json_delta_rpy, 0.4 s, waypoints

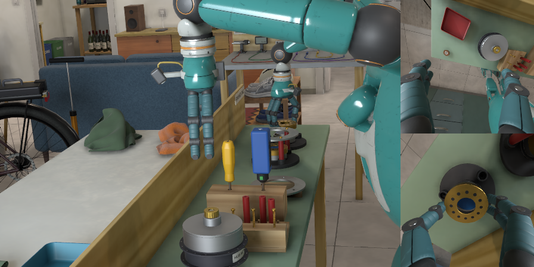R 295 -644 78, 0 0 -100, 76 66 0, 71, tips 0 -47 145, 12 41 146, -12 41 146. L 477 402 330, -1 0 -100, 0 -100 0, 126, tips 0 75 145, 12 -74 147, -12 -74 147. Base. Camera 385 1495 637, 9 -96 -26, -100 -7 -7

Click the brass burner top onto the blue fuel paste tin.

{"right": {"position": {"x": 1.5, "y": 0.4, "z": -10.7}, "rotation": {"roll": 0.0, "pitch": 0.0, "yaw": -0.5}, "grip": 0.44, "thumb": {"thumb_x": 0.0, "thumb_y": 35.4, "thumb_z": -7.8}, "index": {"index_x": 0.0, "index_y": -30.0, "index_z": -6.7}, "middle": {"middle_x": 0.0, "middle_y": -29.5, "middle_z": -5.9}}, "left": {"position": {"x": -0.3, "y": 0.3, "z": 0.3}}}
